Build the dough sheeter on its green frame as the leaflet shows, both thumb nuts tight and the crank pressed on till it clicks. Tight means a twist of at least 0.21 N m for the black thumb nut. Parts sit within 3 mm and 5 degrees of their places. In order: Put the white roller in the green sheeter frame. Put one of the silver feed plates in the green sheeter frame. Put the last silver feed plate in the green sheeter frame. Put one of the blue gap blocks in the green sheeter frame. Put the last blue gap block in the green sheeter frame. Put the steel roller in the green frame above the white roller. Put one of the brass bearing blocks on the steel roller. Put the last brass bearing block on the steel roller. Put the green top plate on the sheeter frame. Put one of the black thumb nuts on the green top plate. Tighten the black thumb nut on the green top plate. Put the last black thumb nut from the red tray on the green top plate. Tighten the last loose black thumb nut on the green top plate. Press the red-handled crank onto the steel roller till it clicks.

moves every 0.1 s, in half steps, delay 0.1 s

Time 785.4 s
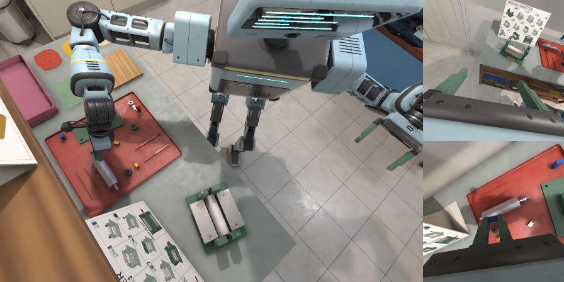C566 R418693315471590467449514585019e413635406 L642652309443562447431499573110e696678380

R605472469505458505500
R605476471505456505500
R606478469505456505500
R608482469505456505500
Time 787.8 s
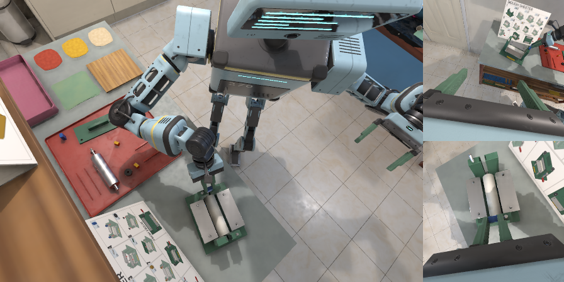C566 R516700290519587455409499459019e442678348 L642652309443562447431499573110e696678380

R500510500
R500512500
R500516500502500500500
R500518500
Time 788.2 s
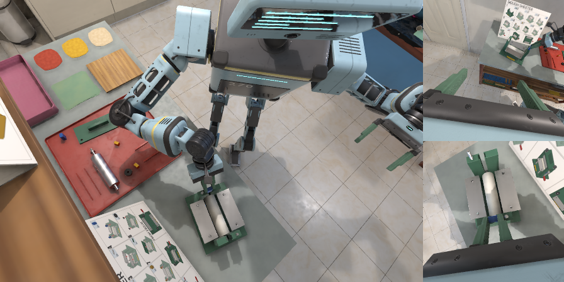C566 R517702290519587455409499459019e442679349 L642652309443562447431499573110e696678380

R500516500
R498514500
R498508500
R500504500
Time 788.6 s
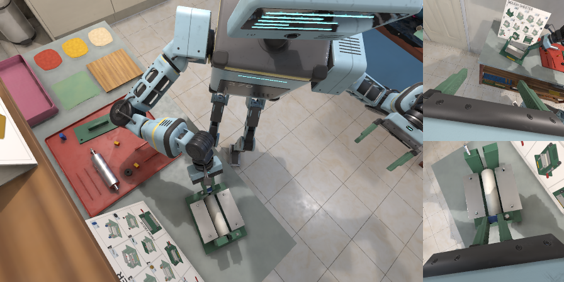C566 R517706290519588456409500459019e442680350 L642652309443562447431499573110e696678380

hold
hold
R500500500500500500515
R500500500500500500507
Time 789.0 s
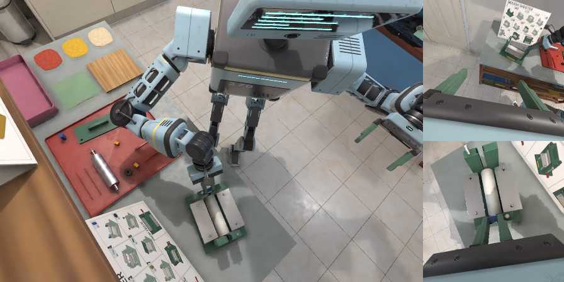C566 R517706290519588456409499459019e442680350 L642652309443562447431499573110e696678380

hold
hold
R498496500
R496476501500502500500
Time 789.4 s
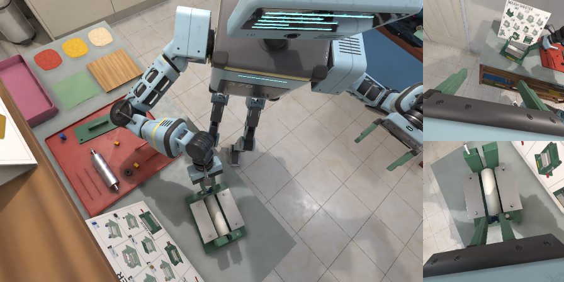C566 R516706290519588456409499459026e442680350 L642652309443562447431499573110e696678380

R488458504500504500500
R454470517503514504500
R416492530503526508500
R399510538506532509500
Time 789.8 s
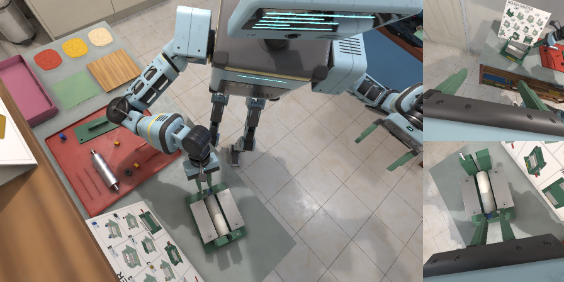C566 R510700292514588456406498466026e440677351 L642652309443562447431499573110e696678380

R395512539506532509500e445474561
R397514539505530507500e447468565
R397514539505532507500e448468571
R399514540505530505500
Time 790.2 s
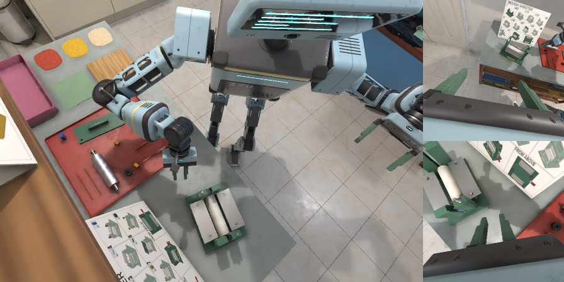C566 R484703301497590458401493492026e425671368 L642652309443562447431499573110e696678380

R397512539505530503512
R399514538502530502500
R401514538500528502500
R399512540500528502500
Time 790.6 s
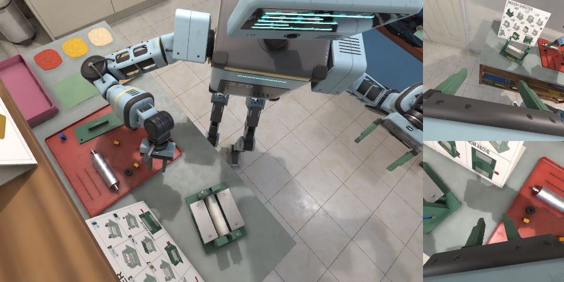C566 R464706309487591460401491512038e417663382 L642652309443562447432499573110e696678380

R399512540502528502500
R401514538502528502500
R399514538500530502500
R399514540500528502500
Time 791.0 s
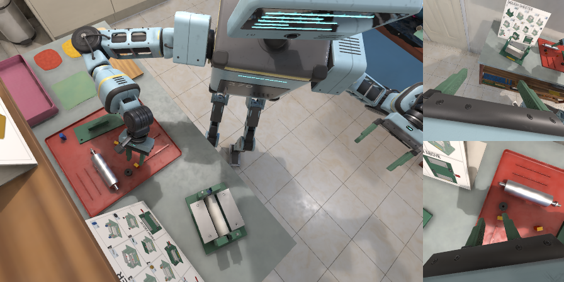C566 R442708317478591465406490533038e413648398 L642652309443562447431499573110e696678380

R399512540500528500500
R401512540500528500500e507444541
R399512540498528502500e508456537
R401512540498528502500
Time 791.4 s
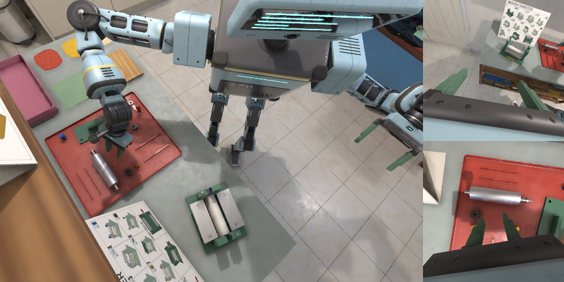C566 R417711327470591470417490555038e413632411 L642652309443562447431499573110e696678380

R399512540498528500500
R401516540498526500500
R401512538496526501500
R401512540496526501500
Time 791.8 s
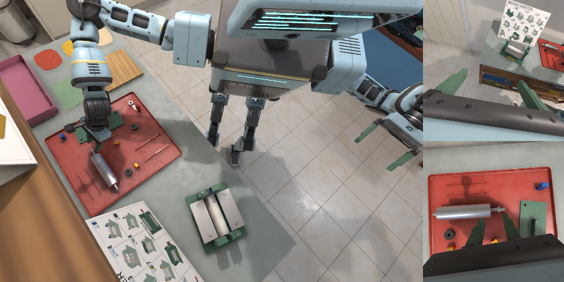C566 R398714334465590474428491569038e415627414 L642652309443562447431499573110e696678380

R401512540494526501500
R401514538492526501500
R401514538492524501500
R403512538492524499500
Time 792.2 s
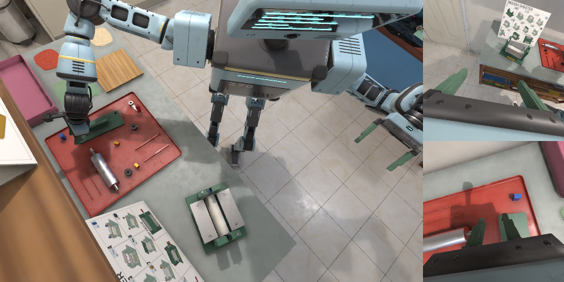C566 R376716343460589477443495582038e415624416 L642652309443562447431499573110e696678380

R408512535492522499500
R429514527494516501500
R454516517496510501500
R479510507498506500500
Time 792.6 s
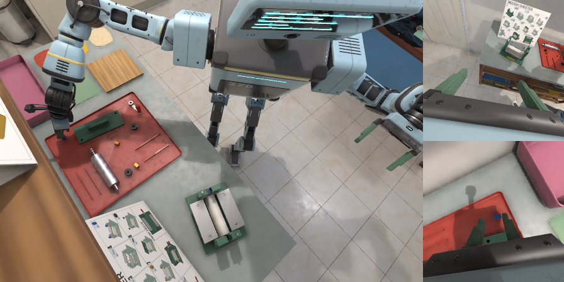C566 R358719349457588478455500589038e415626415 L642652309443562447431499573110e696678380

R494504503
hold
hold
hold
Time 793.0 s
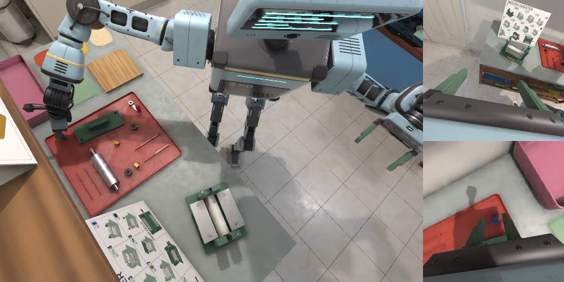C566 R357720350456587479457500590038e414628414 L642652309443562447431499573110e696678380

hold
R502518500500498500500
R502534502
R502542502500498500500
R500536502
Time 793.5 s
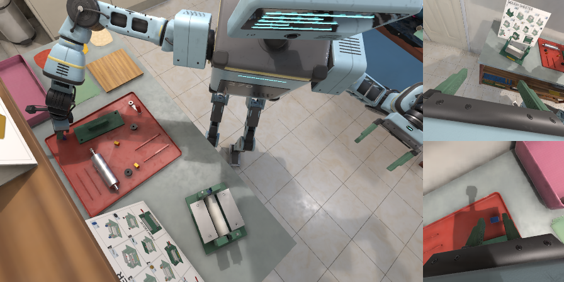C566 R357724350457587478456500590038e414629413 L642652309443562447431499573110e696678380

R500520500
hold
R500500500
R500500500500500500462
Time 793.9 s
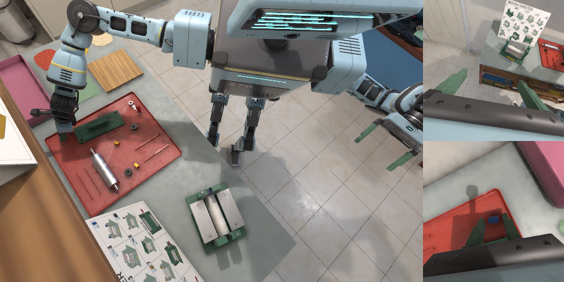C566 R357729350457587478455500589038e413632411 L642652309443562447431499573110e696678380

hold
hold
hold
hold
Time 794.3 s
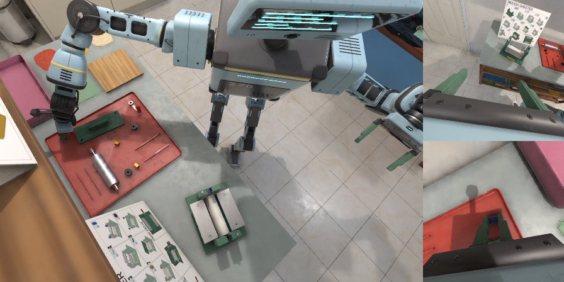C566 R357729350457587478455500589019e413632411 L642652309443562447431499573110e696678380

hold
R502476500
R509454494502498500500
R537450478502492500500e507474519
R566460459504484499500e504486514
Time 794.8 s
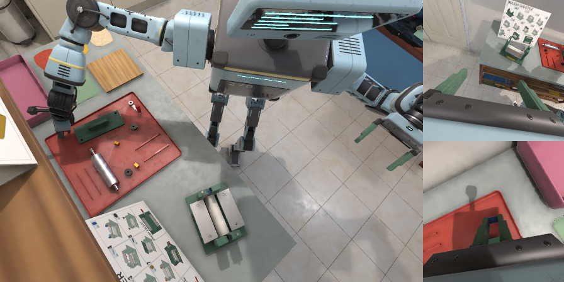C566 R361721348457588478453500588019e414628414 L642652309443562447431499573110e696678380

R581464451506482499500
R587464448506482499500
R589466448504480499500
R589466448504478499500
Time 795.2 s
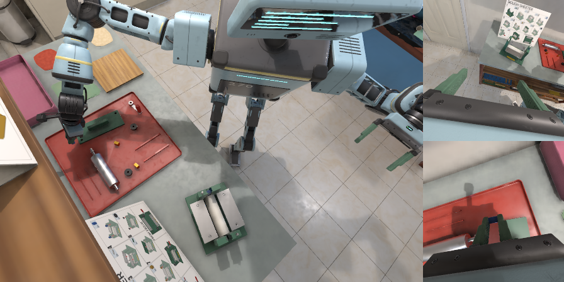C566 R379714337461589475441496581019e415626415 L642652309443562447431499573110e696678380

R591468445504478499500
R591470445504478499500
R591474445502478500500
R593476445502478498500
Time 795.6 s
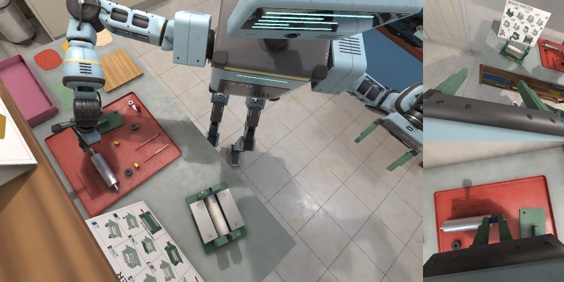C566 R399707325465589472428494569019e414629412 L642652309443562447431499573110e696678380

R594478443502478498500
R592478443500476498500
R593480445500476498500
R593480445500476498500
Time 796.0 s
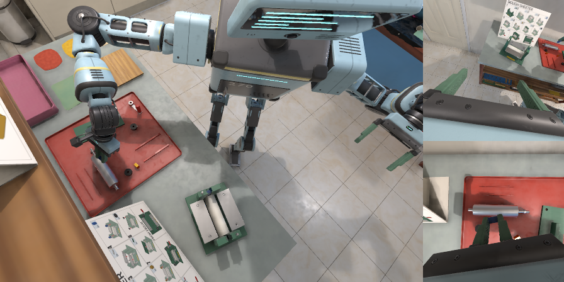C566 R417703315471590467418494557019e412637406 L642652309443562447431499573110e696678380

R594482443498476498500
R594482443498476498500
R593484445500476500500e514566425
R593484445500476500500e521558418
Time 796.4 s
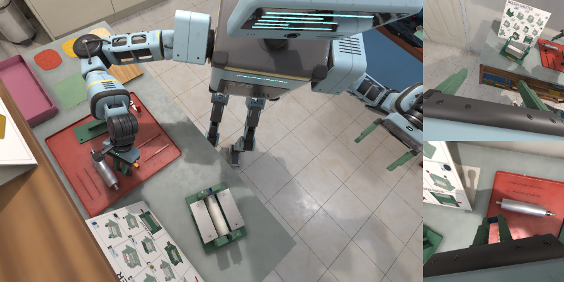C566 R441699301479590462408495539019e414655389 L642652309443563447431499573110e696678380

R594486443498476498500
R596486442498476498500
R597488444498476498500
R597488444498476498500
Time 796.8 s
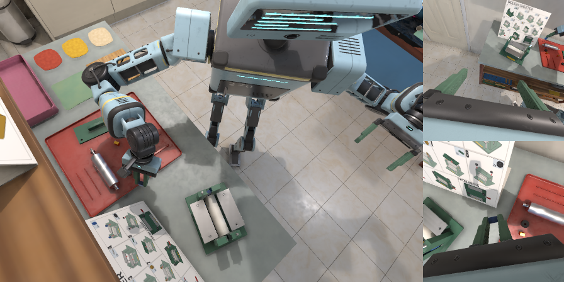C566 R459696291486590459403496524019e420664375 L642652309443562447431499573110e696678380

R595490445498476498500
R595490445498476500500
R595492445498478500500
R597492444498478500500
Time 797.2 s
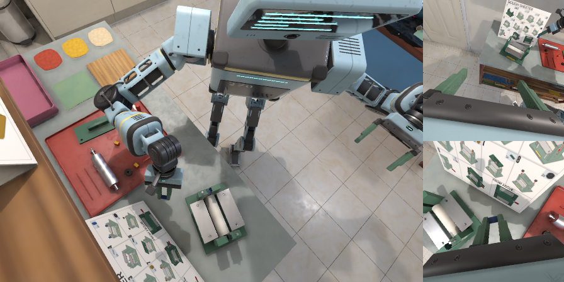C566 R483694277495590456400497504019e434671353 L642652309443563447431499573110e696678380

R597494444498476498500
R597496446498474498500
R597500446496474499500
R595502447495476497500
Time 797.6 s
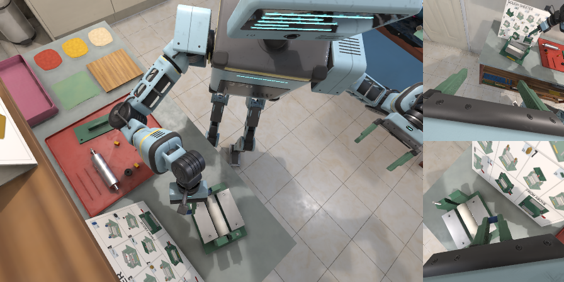C566 R501693267503589455401497488019e445672342 L642652309443563447431499573110e696678380

R597506446497476496500
R597506446497476496500
R595508447497476496500
R587510450497476496500
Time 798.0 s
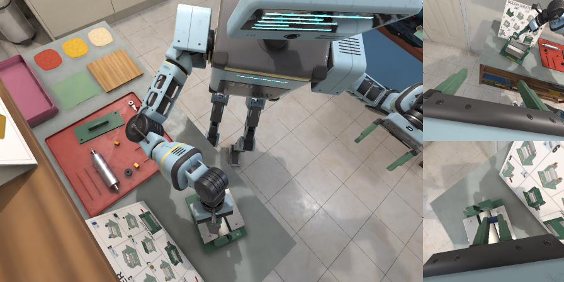C566 R523694255513588455405499470019e461671331 L642652309443563447431499573110e696678380

R563518466497482496500
R535526480
R511520492500498498500
hold
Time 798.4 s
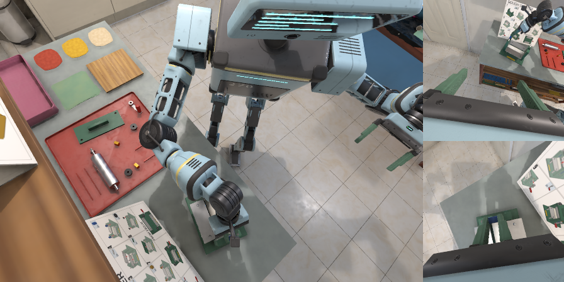C566 R534698248519588456408500460019e473671327 L642652309443562447431499573110e696678380

R500500500
hold
hold
R498506500
R498512500
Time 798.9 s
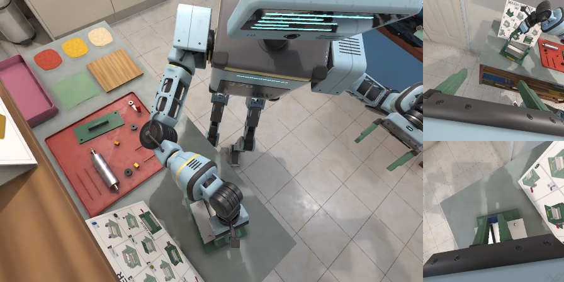C566 R535698248519588456408500460019e473671327 L642652309443562447431499573110e696678380

R498514500
R500514500
R500516500
R500518500
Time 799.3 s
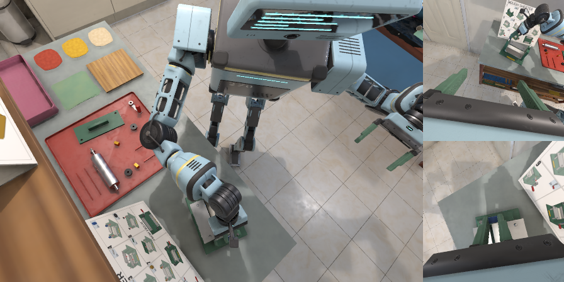C566 R534702249519588456408500460019e472673327 L642652309443562447431499573110e696678380

R500518500
R500518500
hold
hold
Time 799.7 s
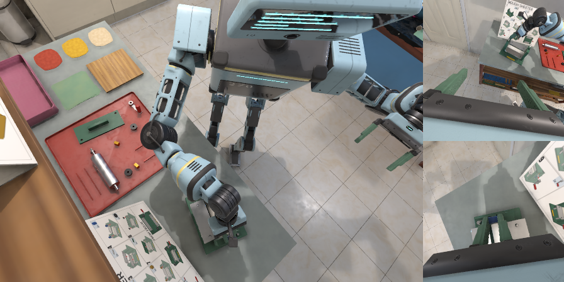C566 R534706248519588456408500460019e472674328 L642652309443562447431499573110e696678380

hold
R500500500500500500514
R500500500500500500507
hold
hold
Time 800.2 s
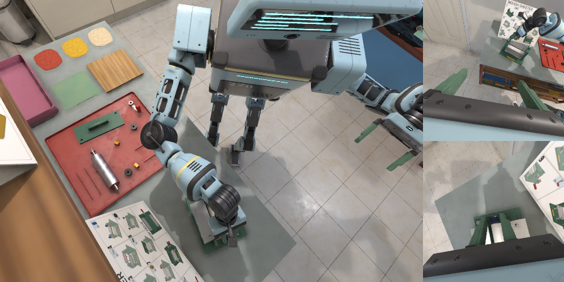C566 R534705248519588456408500460027e472674328 L642652309443562447431499573110e696678380

R498488500
R494464503498500502500
R470460515499500506500
R435482535498500512500
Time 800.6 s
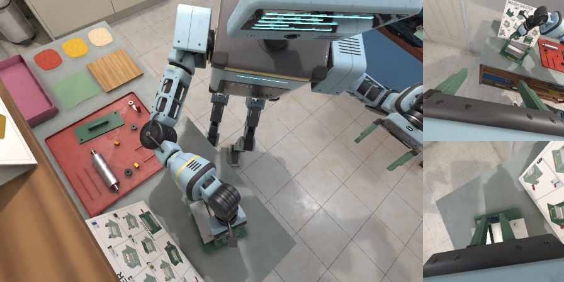C566 R534702249519588455408499460026e472673327 L642652309443562447431499573110e696678380

R407504549499500516500
R399512554499500518500
R399512554499498518500
R401514554501498516500
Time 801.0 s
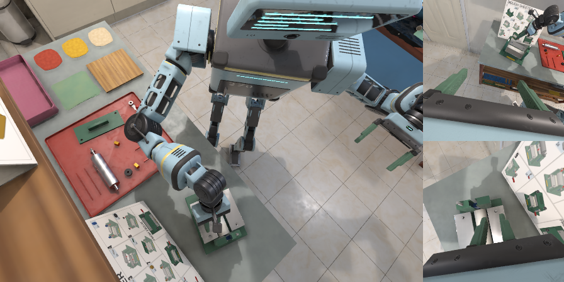C566 R516701258509588454409488460026e457673334 L642652309443562447432499573110e696678380

R399514554502498514500
R401514554502498514500
R401512554504496514532
R402512556504496514500
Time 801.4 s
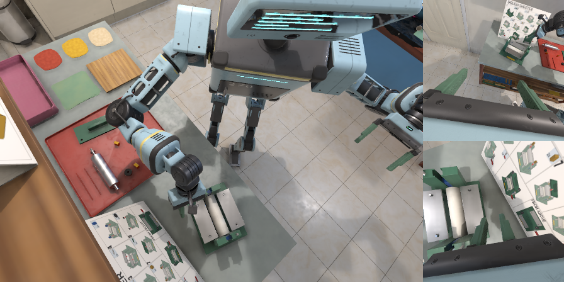C566 R492704271499589454412477458026e436671350 L642652309443562447432499573110e696678380

R403512554504496514500
R402514556504498514500
R402512556504498514500
R402512556506498513500e453460576
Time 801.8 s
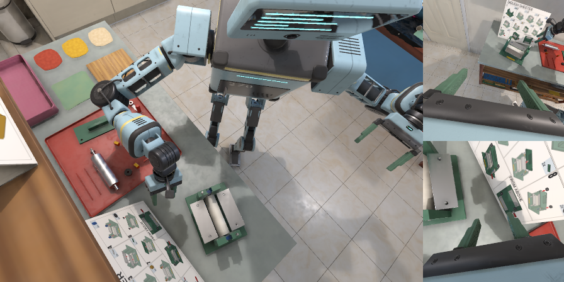C566 R473706282492590456415471456058e427668362 L642652309443562447431499573110e696678380

R401512554506496513500
R401512554506496513500
R403514556506496511500
R403512556505494507500
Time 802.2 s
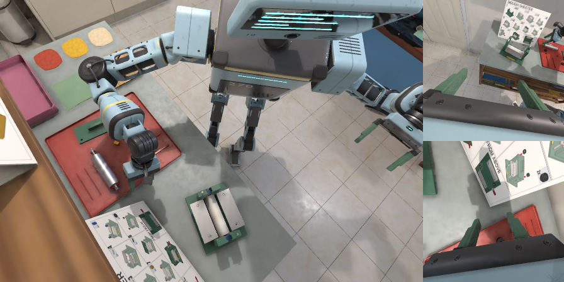C566 R451709293484590459420464453058e417659380 L642652309443562447432499573110e696678380

R405514553502492500500
R407514553499488492500
R413514552496482485500
R417512552492478477500
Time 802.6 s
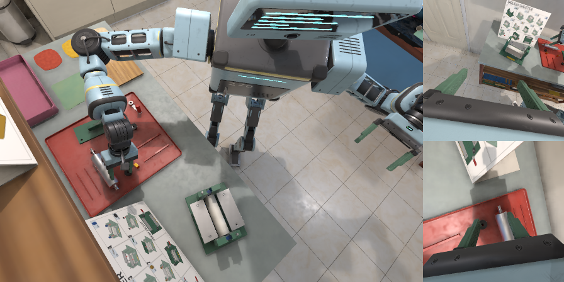C566 R430712305486590459423464447058e412647398 L642652309443562447432499573110e696678380

R428512544490482477500
R446512531492488485500
R468512517494492491500
hold
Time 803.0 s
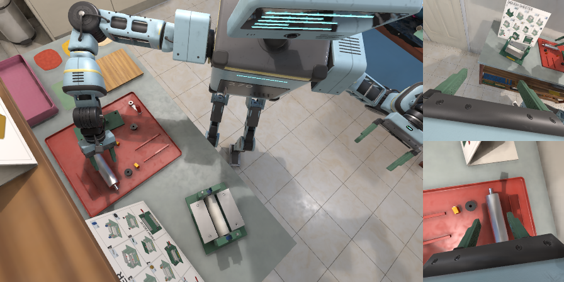C566 R414714314504588453426471439058e413635410 L642652309443562447431499573110e696678380

hold
hold
hold
hold
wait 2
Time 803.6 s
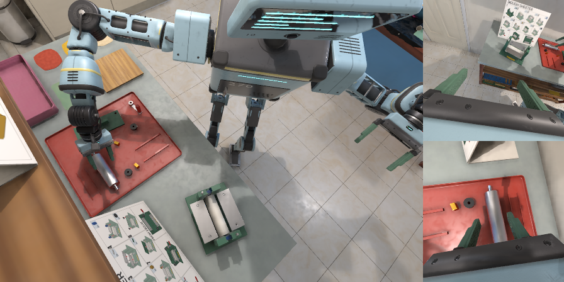C566 R413715315507588452426472439058e413635411 L642652309443562447431499573110e696678380

R497518496
R493536491
R490544489
R491542491
